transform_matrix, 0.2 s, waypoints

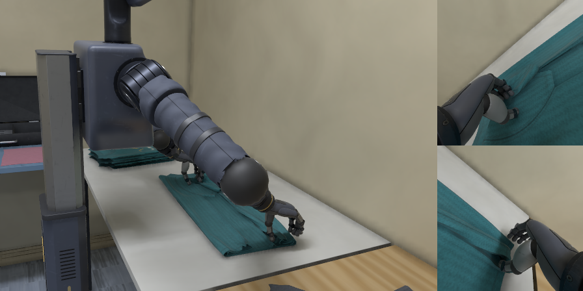R 478 -246 34, 21 0 -98, 98 1 21, 54, tips 15 9 124, 21 78 125, 4 78 125, -13 78 122, -28 80 109. L 397 250 34, 19 0 -98, -98 0 -19, 29, tips 15 -24 124, 21 -69 125, 4 -69 125, -13 -69 122, -27 -72 109. Base. Camera -198 -1142 603, 43 86 -27, 90 -43 5
right matrix: -0.006 0.978 0.208 0.478 1.000 0.006 -0.001 -0.246 -0.002 0.208 -0.978 0.034; gripper: 0.054; thumb: 0.015 0.009 0.124; index: 0.021 0.078 0.125; middle: 0.004 0.078 0.125; ring: -0.013 0.078 0.122; little: -0.028 0.080 0.109
left matrix: 0.005 -0.982 0.187 0.397 -1.000 -0.004 0.005 0.250 -0.004 -0.187 -0.982 0.034; gripper: 0.029; thumb: 0.015 -0.024 0.124; index: 0.021 -0.069 0.125; middle: 0.004 -0.069 0.125; ring: -0.013 -0.069 0.122; little: -0.027 -0.072 0.109
base: 0.000 0.000 0.000

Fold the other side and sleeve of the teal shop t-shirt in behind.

right matrix: -0.006 0.990 0.139 0.473 1.000 0.007 -0.003 -0.245 -0.004 0.139 -0.990 0.047; gripper: 0.047; thumb: 0.015 0.016 0.124; index: 0.021 0.077 0.125; ring: -0.013 0.078 0.121
left matrix: 0.005 -0.994 0.109 0.383 -1.000 -0.005 0.002 0.249 -0.001 -0.109 -0.994 0.035; thumb: 0.015 -0.024 0.125; ring: -0.013 -0.070 0.122
